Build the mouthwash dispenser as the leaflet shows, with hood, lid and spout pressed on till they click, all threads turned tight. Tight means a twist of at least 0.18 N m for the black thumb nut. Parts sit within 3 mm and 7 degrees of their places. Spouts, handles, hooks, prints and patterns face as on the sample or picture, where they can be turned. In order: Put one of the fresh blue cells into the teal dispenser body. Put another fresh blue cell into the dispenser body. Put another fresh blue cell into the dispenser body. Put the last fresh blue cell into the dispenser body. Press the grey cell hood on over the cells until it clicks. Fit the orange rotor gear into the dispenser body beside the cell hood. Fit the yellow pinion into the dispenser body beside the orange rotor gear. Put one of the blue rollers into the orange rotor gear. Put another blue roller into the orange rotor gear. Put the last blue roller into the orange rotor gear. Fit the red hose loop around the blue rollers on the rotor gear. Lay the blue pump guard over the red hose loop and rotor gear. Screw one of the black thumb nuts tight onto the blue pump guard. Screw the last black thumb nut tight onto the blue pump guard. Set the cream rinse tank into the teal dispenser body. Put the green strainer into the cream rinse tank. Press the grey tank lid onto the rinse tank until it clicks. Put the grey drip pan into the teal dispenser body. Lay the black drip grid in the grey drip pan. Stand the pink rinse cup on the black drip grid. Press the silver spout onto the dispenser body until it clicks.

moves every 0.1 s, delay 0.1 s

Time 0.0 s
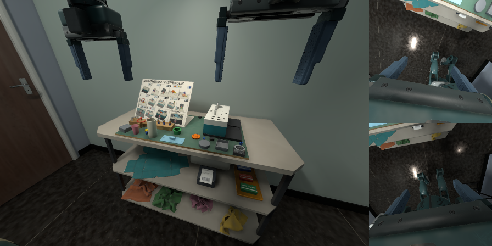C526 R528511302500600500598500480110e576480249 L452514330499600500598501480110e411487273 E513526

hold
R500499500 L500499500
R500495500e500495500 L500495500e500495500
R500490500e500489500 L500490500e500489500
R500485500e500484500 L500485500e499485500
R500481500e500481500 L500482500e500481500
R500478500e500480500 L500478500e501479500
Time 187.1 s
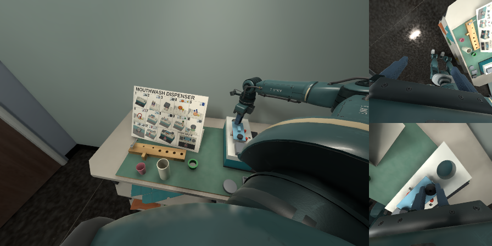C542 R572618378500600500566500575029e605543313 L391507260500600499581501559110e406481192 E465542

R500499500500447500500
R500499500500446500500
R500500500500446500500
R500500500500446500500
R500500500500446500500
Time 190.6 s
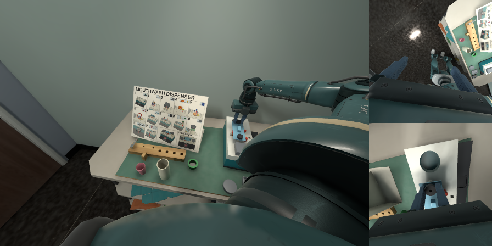C542 R572618378499600500594501466026e605542313 L391507260500600499581501559110e406480192 E465542

R500500500500555500495
R500500500500554500500
R499500500500554500500
R499500500500554500500
R499500500500555500500
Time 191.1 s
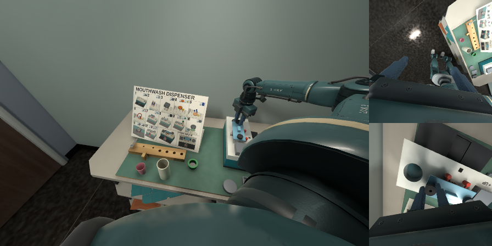C542 R572618378499600500518500402026e605542313 L391507260500600499581501559110e406480192 E465542

R499500500500555500500
R499500500500554500500
R499500500500554500500
R499500500500554501500
R499500500500554501500
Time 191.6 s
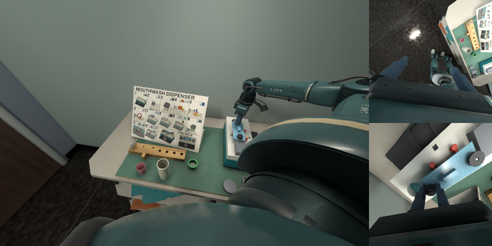C542 R572618378500600500425500434026e605542313 L391507260500600499581501559110e406480192 E465542

R499500501499555500500
R500500501499554500500
R500500501500555501500
R500500501501555500500
R500500501500554500500
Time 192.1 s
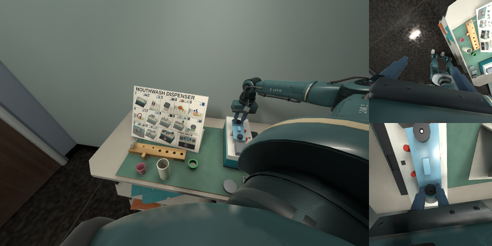C542 R572618378499600500402500522026e605542314 L391507260500600499581501559110e406480192 E465542

R500500501500554500500
R500500501500555500500
R500500501500555500500
R500500500500555500500
R500500500500554500500
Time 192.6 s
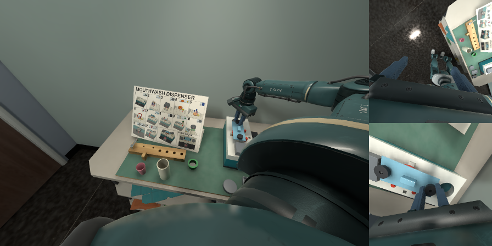C542 R572618378499600500480500598026e605542314 L391507260500600499581501559110e406480192 E465542

R500500500500553500500
R500500500500555500500
R500500500500551500500
R500500500500531500500
hold
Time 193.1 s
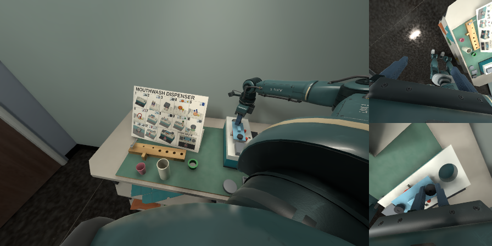C542 R572618378499600500569501572026e605542313 L391507260500600499581501559110e406480192 E465542

R500500500500502500500
hold
hold
R500500500500477500510
R500500500500453500507
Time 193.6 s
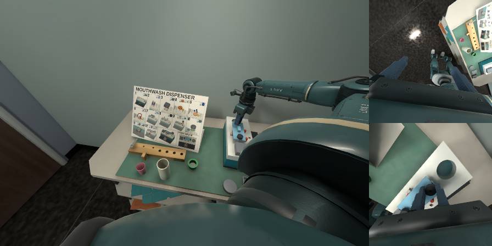C542 R572618378499600500572501569026e605542313 L391507260500600499581501559110e406480192 E465542

R500500500500446500500
R500500500500446500500
R500500500500445500500
R500500500500446500500
R500501500500445500500
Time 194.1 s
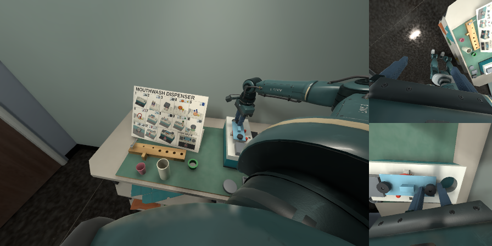C542 R572618378499600500473500596033e605542314 L391507260500600499581501559110e406480192 E465542

R500501499501446500500
R500500499501446500500
R500499500500446500500
R500500501500445500500
R500500500500446500500
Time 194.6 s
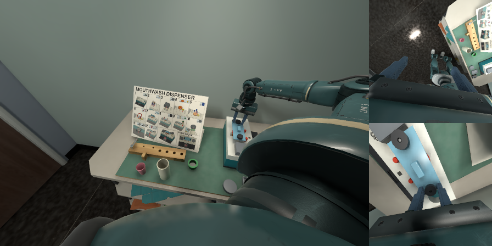C542 R572618378499600500403499526033e605542314 L391507260500600499581501559110e406480192 E465542

R500500500500446500500
R500500500500446500500
R500500500500445500500
R500500500500445500500
R501500500500446500500
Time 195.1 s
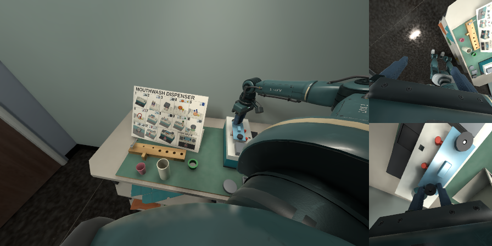C542 R572618378499600500422499437033e605542314 L391507260500600499581501559110e406480192 E465542

R501500500500446500500
R500500500500446500500
R500500500500446501500
R500500500500446501500
R500500500500445500500
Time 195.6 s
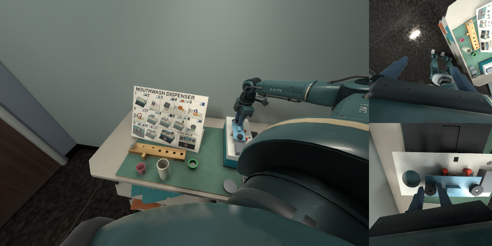C542 R572618378499600500514500401033e605542314 L391507260500600499581501559110e406480192 E465542

R500500500500446500500
R500500500500446500500
R500500500500446500500
R500500500500445500500
R500500500500446500500
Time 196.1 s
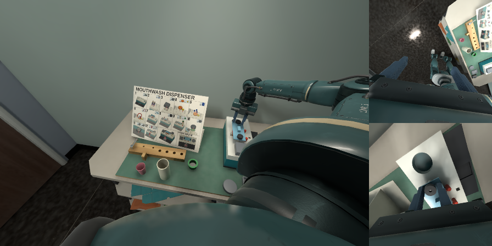C542 R572618378499600500592501462033e605542314 L391507260500600499581501559110e406480192 E465542

R500500500500450500500
R500500500500469500500
R500500500500489500500
hold
hold
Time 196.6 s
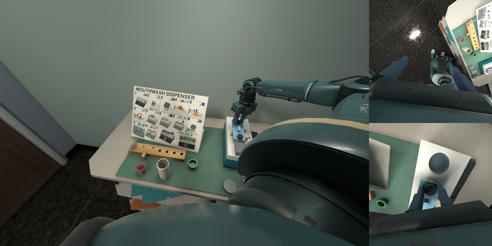C542 R572618378499600500595501530033e605542314 L391507260500600499581501559110e406480192 E465542

R500500500500523500489
R500500500500546500500
R500500500500554500500
R500500500500554500500
R500500500500554500500
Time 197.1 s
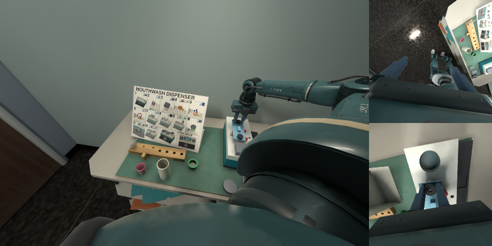C542 R572618378499600500594501465026e605541314 L391507260500600499581501559110e406480192 E465542

R500500500500554500500
R500500500500554500500
R500500500500555500500
R500500500500555500500
R500500500500554500500
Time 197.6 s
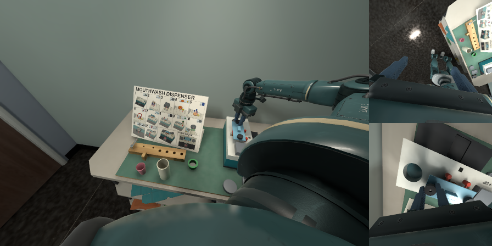C542 R572618378499600500518500402026e605541314 L391507260500600499581501559110e406480192 E465542

R500500500500554500500
R500499500500554500500
R500499500500555500500
R500499500500554500500
R500499500500554500500
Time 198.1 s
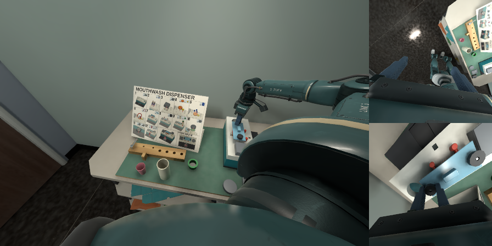C542 R572618378499600500424500434026e605541313 L391507260500600499581501559110e406480192 E465542

R500499500500555500500
R500499500500555500500
R500499500500554500500
R500499500500555500500
R500499500500554500500
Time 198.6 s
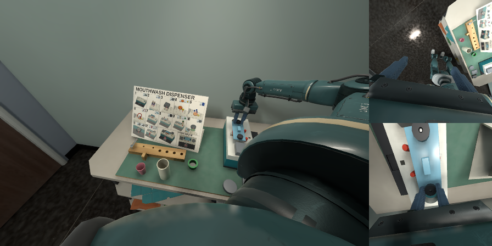C542 R572618378499600500403499522026e605541314 L391507260500600499581501559110e406480192 E465542

R500499500500554500500
R500499500500554500500
R500499500500554500500
R500499500500554500500
R499499500500555500500
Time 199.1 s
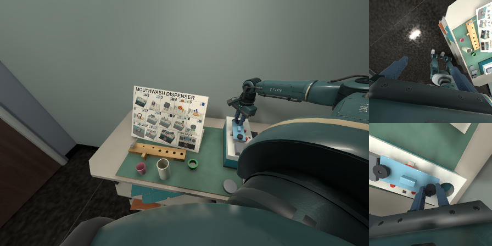C542 R572618378500600500469500595026e605541314 L391507260500600499581501559110e406480192 E465542

R499499500500554500500
R500499500500554500500
R500499500500550500500
R500499500500531500500
hold
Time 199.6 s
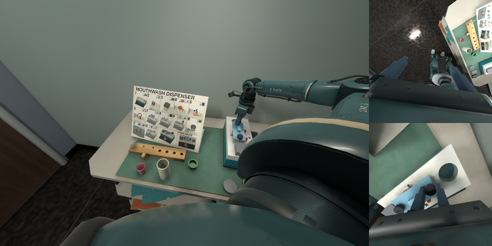C542 R572618378500600500565500576026e605541314 L391507260500600499581501559110e406480192 E465542

hold
R500499500500500500500
R500499500500497500510
R500499500500477500507
R500499500500456500500
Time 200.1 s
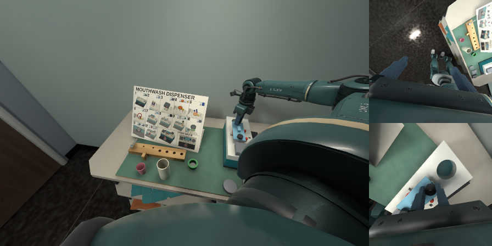C542 R572618378500600500567500574033e605541314 L391507260500600499581501559110e406480192 E465542

R499500500500448500500
R500501500500446500500
R500501500500445500500
R500500500500446500500
R500500500500446500500
